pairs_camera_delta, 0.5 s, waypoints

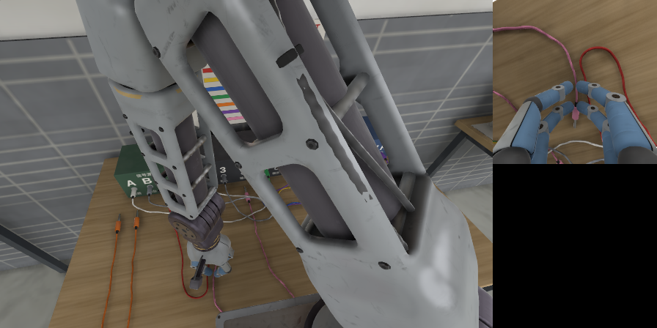R -81 259 576, 2 69 72, -99 -10 12, 4, tips 18 -10 147, 18 10 147, -18 10 147, -18 -10 147. Base. Head -10 47. Camera 637, 0 -69 -73

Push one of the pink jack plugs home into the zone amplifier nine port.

position x=+6 y=-34 z=+3 rotation rx=-0.9 ry=+4.9 rz=+6.1 grip=+28 thumb thumb_x=+0 thumb_y=-13 thumb_z=+0 index index_x=+0 index_y=+14 index_z=+0 middle middle_x=+0 middle_y=+14 middle_z=+0 ring ring_x=+0 ring_y=-14 ring_z=+0 | base forward=+0 left=+0 turn_left=+0.0
